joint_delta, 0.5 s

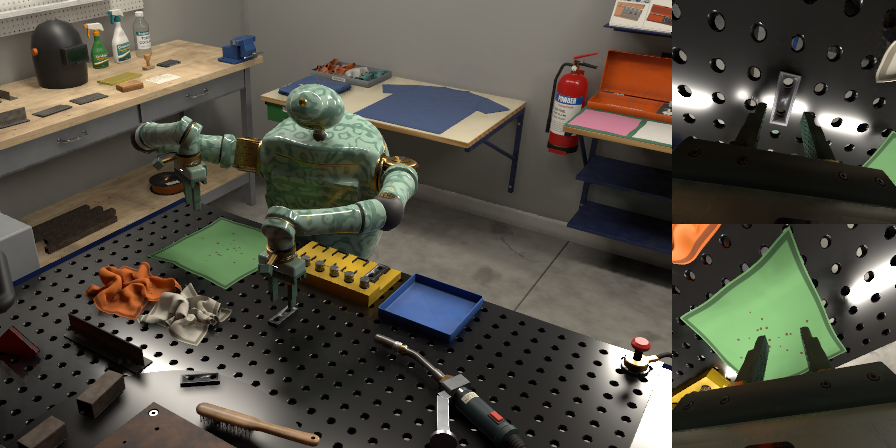R joints 133 67 -85 126 -116 136 -133, 407 -288 151, 0 0 -100, -58 -81 0, 42. L joints 114 13 -89 62 135 -118 74, 641 84 57, -1 0 -100, -26 -97 0, 44. Torso joints 170. Base. Camera 1964 664 1026, -84 -28 -47, -32 95 1

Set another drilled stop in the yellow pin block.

L489501502503481513494500 B500500500
